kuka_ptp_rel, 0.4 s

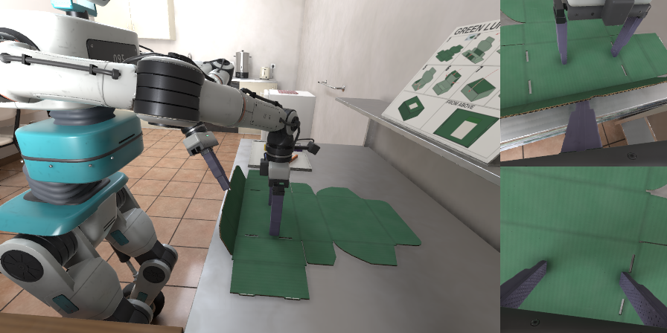R joints 87 9 -105 65 94 -74 57, 535 -38 15, 1 0 -100, -1 -100 0, 127. L joints 87 29 -112 134 34 -73 114, 395 26 62, 53 -26 -81, -15 -97 22, 0. Torso joints 328. Camera 479 -612 398, -2 92 -39, 100 5 5

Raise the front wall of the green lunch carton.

R: PTP_REL {A1 -0.14, A2 -0.07, A3 -0.06, A4 -0.11, A5 -0.08, A6 0.12, A7 -0.01}
R: GRIP(127.8)
L: PTP_REL {A1 -0.82, A2 2.83, A3 -1.55, A4 -5.93, A5 -6.05, A6 5.68, A7 -4.11}
SET_torso({t1 1.5})
